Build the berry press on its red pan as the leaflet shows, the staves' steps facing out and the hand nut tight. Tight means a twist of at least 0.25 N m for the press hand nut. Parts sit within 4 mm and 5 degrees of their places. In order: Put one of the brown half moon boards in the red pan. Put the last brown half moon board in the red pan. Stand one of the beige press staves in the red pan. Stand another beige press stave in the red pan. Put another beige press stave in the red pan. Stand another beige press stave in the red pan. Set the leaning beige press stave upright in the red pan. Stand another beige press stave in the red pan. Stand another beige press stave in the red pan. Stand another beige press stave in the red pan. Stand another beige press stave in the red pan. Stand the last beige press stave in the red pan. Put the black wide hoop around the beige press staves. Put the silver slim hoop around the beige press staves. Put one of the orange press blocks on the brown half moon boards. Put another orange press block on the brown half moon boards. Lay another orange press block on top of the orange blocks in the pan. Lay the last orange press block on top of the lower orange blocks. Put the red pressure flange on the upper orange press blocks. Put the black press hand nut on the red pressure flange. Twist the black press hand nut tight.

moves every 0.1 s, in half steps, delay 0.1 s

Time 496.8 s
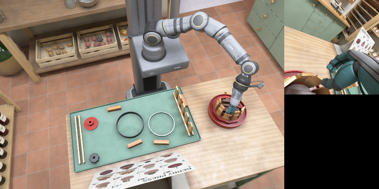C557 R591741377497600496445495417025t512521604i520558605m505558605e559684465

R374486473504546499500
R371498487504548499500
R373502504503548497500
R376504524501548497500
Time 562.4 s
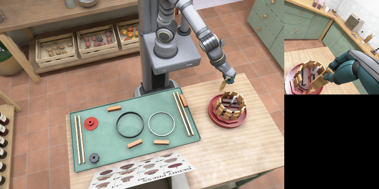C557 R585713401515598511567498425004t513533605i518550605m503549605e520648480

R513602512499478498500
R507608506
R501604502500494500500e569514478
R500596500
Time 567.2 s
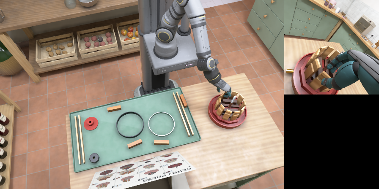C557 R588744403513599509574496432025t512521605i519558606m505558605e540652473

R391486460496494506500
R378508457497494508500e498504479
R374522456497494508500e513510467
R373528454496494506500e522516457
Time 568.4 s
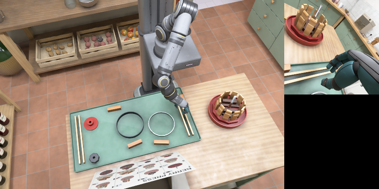C557 R531749382503600503580499440025t512521605i520558606m505558605e537660452

R372530457497498503500
R372530457497498503500
R371530455
R374530456497498503500e429572437
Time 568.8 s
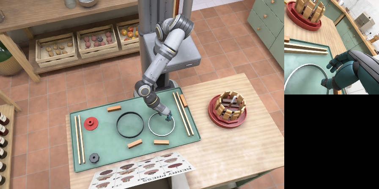C557 R510754375502600502581500442025t512521605i520558606m505558605e531669438

R379534458e425576445
R389536463499498503500e425576456
R414538471e434566467
R439538481e452552480
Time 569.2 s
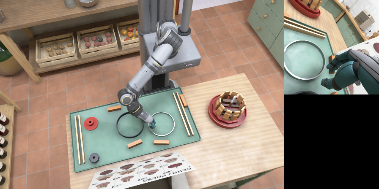C557 R490760368500600501582500443025t512521605i520558606m505558605e519681429

R468526489498500501500
R485514495
hold
hold
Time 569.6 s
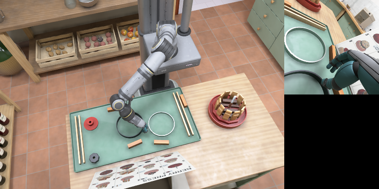C557 R482765366500600501582500443025t512521605i520558606m505558605e512688426

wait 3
R502500499
hold
hold
R503514501
R503530501
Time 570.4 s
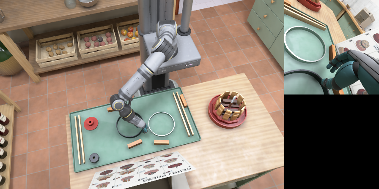C557 R482765365500600500582500443025t512521605i520558606m505558605e512688426

R502544499
R502550499
R502546499498498501500
R500538500
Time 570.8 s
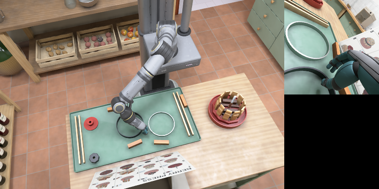C557 R483772365500600500582500443025t512521605i520558606m505558605e511691425

R500524500
R500512500500500500500
R500504500
hold
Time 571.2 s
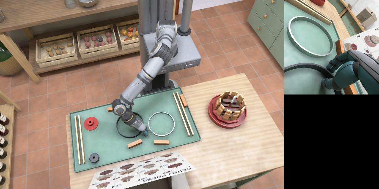C557 R483776365500600500583500444025t512521605i520558606m505558605e511693424

hold
Rt501507500i500494500m500495500
hold
Rt500507500i500494500m500495500
Rt500506500i500494500m500495500
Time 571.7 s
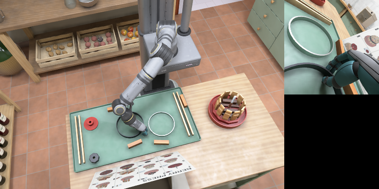C557 R482776365500600500583500444015t513526605i520553606m505554605e511693424

Rt500506500i500494500m500495500
Rt500506500i500493500m500495500
Rt500506500i500493500m500495500
Rt500504499m500495500
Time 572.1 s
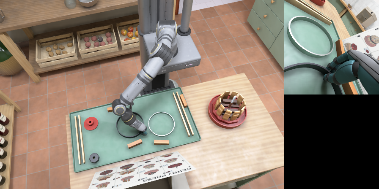C557 R482776365500600500583500444002t513532605i520546606m505548605e511693424

R500498500501500502500t500501499m500495500
R502496499504500505500t500508498i499496499m500499499
R502494499508500510500t501513496i498494498m500498498
R502492499509500512500t502518494i497492497m499496497
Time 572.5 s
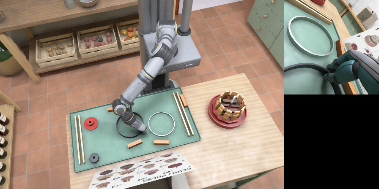C557 R482776365498600501583502444000t513533605i521544606m505545605e511693424

R501490497509500514500t502516494i497491496m499495497
R501488497509500514500t502516494i497490496m499494497
R501488497509500514500
R504490499509500514500
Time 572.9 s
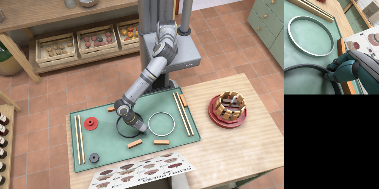C557 R482774365491599506582511444000t512535605i520544606m505545605e514692424

R502490499508500514500
R502490499509500514500
R502490499509500514500
R501490497510500515500
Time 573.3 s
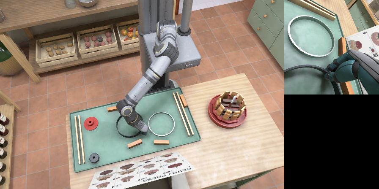C557 R483773365484598511581520444000t512534605i520544606m505544605e517692424

R504490499510500515500
R502490499510500515500
R502488499509500514500
R502490499509500514500
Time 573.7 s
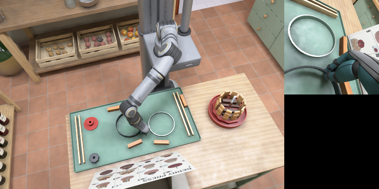C557 R483771365476596517579529446000t512534605i520544606m505545605e520692424

R502486499510500515500e525508497
R502480499510500515500
R502470499509500512500
R502460499505500509500
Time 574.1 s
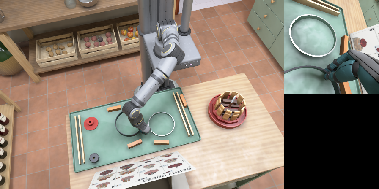C557 R483769365469592522576538448000t512534605i520544606m505545605e523693424

R500460500
hold
R500486500
R500494500
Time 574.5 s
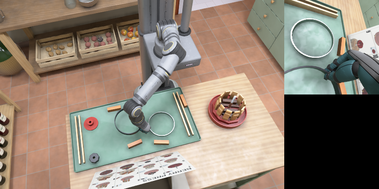C557 R483764365466591523575541448000t512534605i520544606m505545605e525691424

hold
hold
R506482500500502500500
R517464500500504500500
